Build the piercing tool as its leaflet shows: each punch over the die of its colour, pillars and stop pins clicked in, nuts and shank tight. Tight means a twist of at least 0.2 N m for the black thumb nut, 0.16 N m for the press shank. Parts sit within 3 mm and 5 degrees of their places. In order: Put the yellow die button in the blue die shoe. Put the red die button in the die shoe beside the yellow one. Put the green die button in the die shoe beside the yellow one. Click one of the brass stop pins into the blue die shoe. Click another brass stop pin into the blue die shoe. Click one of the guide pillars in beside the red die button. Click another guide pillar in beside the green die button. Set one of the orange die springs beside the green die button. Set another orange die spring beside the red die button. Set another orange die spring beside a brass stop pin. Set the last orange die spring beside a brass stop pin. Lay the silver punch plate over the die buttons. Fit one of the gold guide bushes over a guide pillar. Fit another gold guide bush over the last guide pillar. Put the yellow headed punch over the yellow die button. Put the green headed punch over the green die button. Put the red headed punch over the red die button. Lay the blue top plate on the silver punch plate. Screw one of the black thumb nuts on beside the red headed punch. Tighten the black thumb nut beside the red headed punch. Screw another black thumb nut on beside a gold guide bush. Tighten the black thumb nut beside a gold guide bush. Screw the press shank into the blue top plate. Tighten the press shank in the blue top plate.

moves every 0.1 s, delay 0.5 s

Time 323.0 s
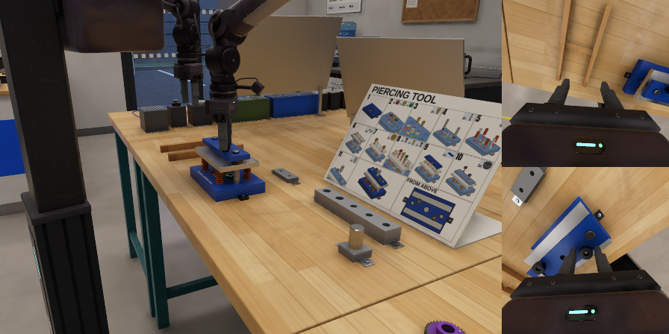C519 R482578493500600500503500400035e532471453 L449564572500600500559500419060e385463593

R500500499500444500500e494484510
R500499499500443500500e498493503
R500499499500443500500
R499500498500443500500e501500499
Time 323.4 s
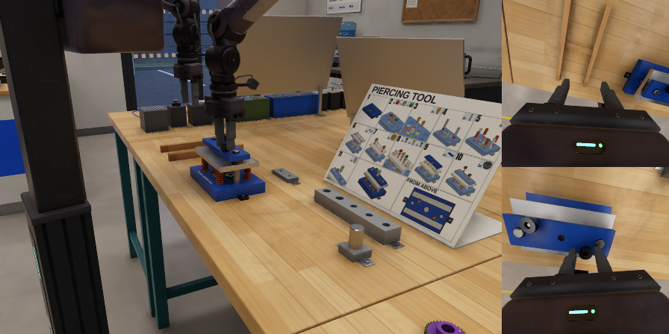C519 R483578493500600500585500447035e530465456 L449563572500600500559500419060e385463593

R500499498500443500500e501500498
R500499498500444500500e501502498
R500499499500443500500e499499501
R500500499500447500500e502502497
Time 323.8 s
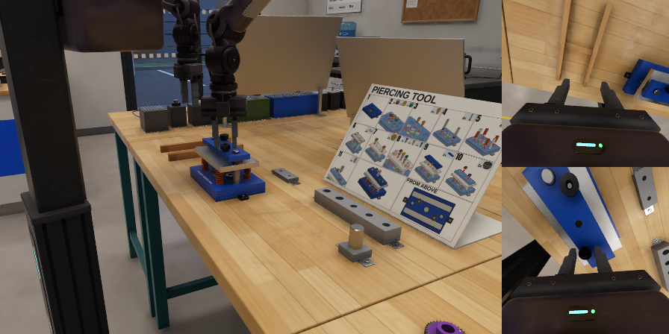C519 R482578493500600500598500520035e529461459 L449564572500600500559500419060e385463593

R500500499500467500500
Re502504497
R499499498500498500500
hold
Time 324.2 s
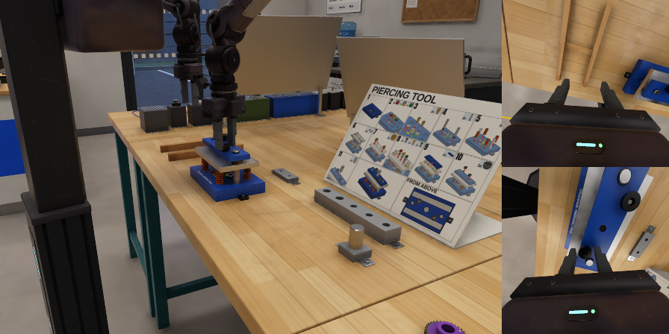C519 R483578493500600500549500587035e529461459 L449563572500600500559500419060e385463593

hold
R500500499500501500475
hold
hold
